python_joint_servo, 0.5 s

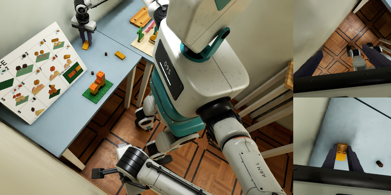R joints 66 86 -94 83 -88 62 -60, 354 -583 19, 0 0 -100, -83 55 0, 30. L joints -31 130 31 126 116 -66 52, 355 261 235, 0 0 -100, 0 -100 0, 128. Torso joints 392. Base. Camera 412 307 927, -29 -40 -87, -93 33 16
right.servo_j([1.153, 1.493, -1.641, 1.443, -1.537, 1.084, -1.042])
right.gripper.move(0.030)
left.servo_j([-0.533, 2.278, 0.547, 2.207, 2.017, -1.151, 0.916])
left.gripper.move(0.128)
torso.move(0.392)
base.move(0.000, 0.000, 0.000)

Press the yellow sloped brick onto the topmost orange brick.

right.servo_j([1.209, 1.566, -1.564, 1.650, -1.604, 1.216, -1.177])
right.gripper.move(0.020)
